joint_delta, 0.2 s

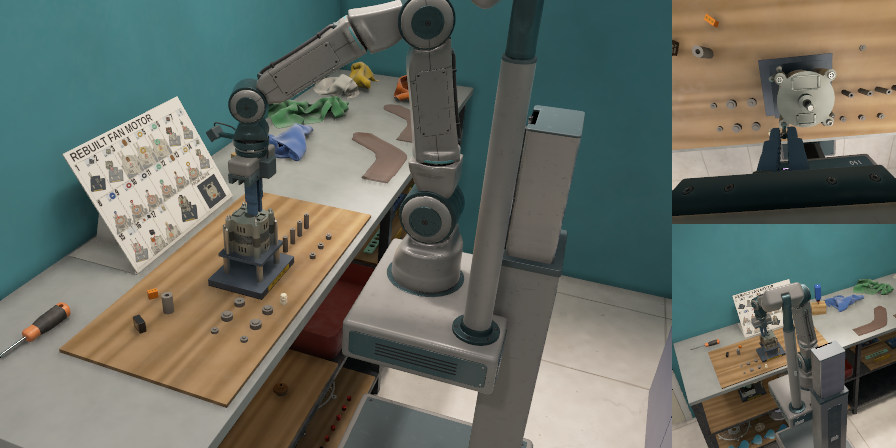R joints 0 2 21 121 0 57 23, 397 129 199, -1 0 -100, -2 -100 0, 8. Torso joints 453. Base. Camera -165 1176 827, 30 -82 -49, -93 -36 2

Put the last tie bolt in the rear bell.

R498513500517494470506492 B500500500
